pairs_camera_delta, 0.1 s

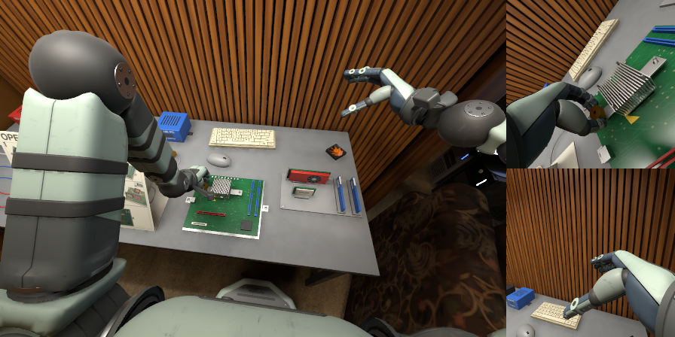R 205 -163 427, -79 0 62, 19 -95 25, 81, tips 13 -10 103, 18 89 104, 3 90 105, -11 90 102. L -170 58 684, 1 56 83, -12 82 -55, 24, tips 13 -20 105, 20 -58 106, 5 -55 105, -8 -36 47. Base. Head 7 54. Camera 650, 0 -58 -81

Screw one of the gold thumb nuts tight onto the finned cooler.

R: position x=+0 y=+0 z=+0 rotation rx=+0.0 ry=-0.1 rz=+0.0 | L: position x=-6 y=+0 z=+1 rotation rx=+0.0 ry=-0.1 rz=+0.0 grip=+2 thumb thumb_x=+0 thumb_y=+0 thumb_z=-1 index index_x=+0 index_y=-1 index_z=+0 middle middle_x=+0 middle_y=+0 middle_z=+0 ring ring_x=+0 ring_y=+0 ring_z=+0 | base forward=+0 left=+0 turn_left=+0.0
